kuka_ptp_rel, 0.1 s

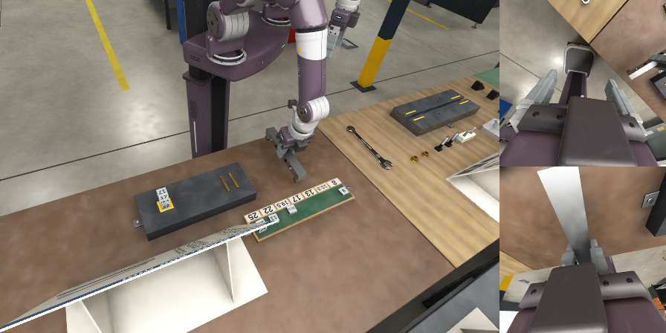R joints 23 38 24 96 6 38 8, 367 -305 70, -23 17 -96, -60 -80 0, 29. L joints -33 5 16 105 0 54 33, 350 2 294, 0 0 -100, 0 -100 0, 94. Torso joints 794. Base. Camera 538 -946 700, -27 61 -74, 86 50 9

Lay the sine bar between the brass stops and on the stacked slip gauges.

R: PTP_REL {A1 -0.03, A2 -0.26, A3 -0.10, A4 0.11, A5 -0.02, A6 0.27, A7 0.06}
R: GRIP(19.5)
L: PTP_REL {A1 0.01, A2 0.09, A3 -0.01, A4 -0.09, A5 0.00, A6 0.03, A7 -0.02}
